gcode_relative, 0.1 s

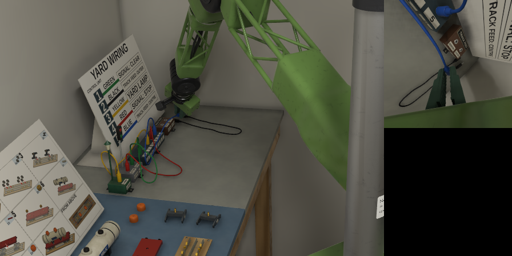R 1150 -111 69, 58 -16 -80, 78 38 49, 10. Base. Camera -586 689 945, 81 -39 -44, -46 -88 -7

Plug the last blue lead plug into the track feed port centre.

G91 G1 X3.1 Y3.0 Z5.3 A5.4 B-1.2 C-2.7 S0.0
